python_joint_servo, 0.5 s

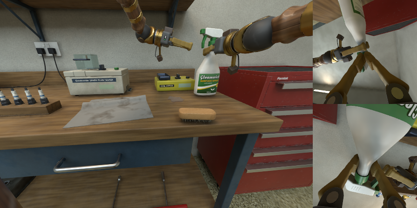R joints 92 -12 78 39 -9 3 -70, 704 216 1054, 68 73 -10, -73 68 1, 23. L joints 126 19 -15 62 81 -77 -116, 660 296 1078, 50 -82 -27, 85 53 -2, 0. Torso joints 338. Camera 160 60 1020, 71 60 -37, 65 -76 -1
right.servo_j([1.610, -0.201, 1.360, 0.688, -0.151, 0.054, -1.228])
right.gripper.move(0.023)
left.servo_j([2.192, 0.337, -0.256, 1.074, 1.416, -1.342, -2.026])
left.gripper.move(0.000)
torso.move(0.338)

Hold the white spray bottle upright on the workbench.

right.servo_j([1.825, -0.253, 1.028, 0.711, 0.072, 0.151, -1.013])
right.gripper.move(0.015)
left.servo_j([2.193, 0.336, -0.255, 1.076, 1.417, -1.340, -2.027])
